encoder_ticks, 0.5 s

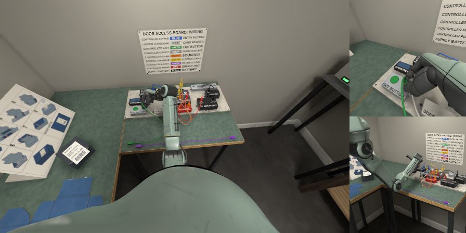R joints -18 28 89 36 -84 7, 621 353 914, -32 48 -82, 86 52 -3, 0, tips 14 43 148, 23 67 151, 8 54 75, -13 52 67. Torso joints 596. Base. Head 14 53. Camera 99 16 1568, 59 14 -80, 23 -97 0
1845,2366,3066,2453,1088,2124,0,14,43,148,23,67,151,8,54,75,-13,52,67,596,0,0,2048,2202,2651

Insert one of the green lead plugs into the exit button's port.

1846,2368,3065,2454,1084,2126,13,20,33,149,20,80,150,7,53,90,-13,49,79,595,0,0,2048,2200,2652
